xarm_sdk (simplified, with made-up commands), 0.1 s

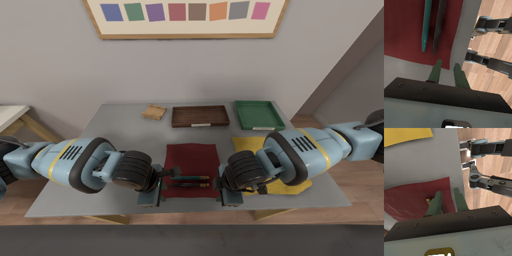R 310 -97 45, 0 16 -99, -100 0 0, 30. L 309 104 50, 0 -17 -99, -100 0 0, 30. Base. Head 0 49. Camera 182 0 548, 66 0 -75, 0 -100 0
right.set_servo_cartesian([310.5, -96.5, 45.3, 179.8, 9.3, -89.8])
right.set_gripper_position(230)
left.set_servo_cartesian([309.2, 103.5, 50.0, -179.8, -9.7, -89.7])
left.set_gripper_position(230)
base.move(0.0, 0.0, 0.0)
head.move(-0.1, 48.7)

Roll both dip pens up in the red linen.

right.set_servo_cartesian([311.4, -96.5, 44.9, 179.7, 9.3, -89.8])
left.set_servo_cartesian([310.2, 103.5, 49.6, -179.9, -9.7, -89.7])
base.move(-0.2, 0.0, 0.0)
head.move(0.0, 48.7)
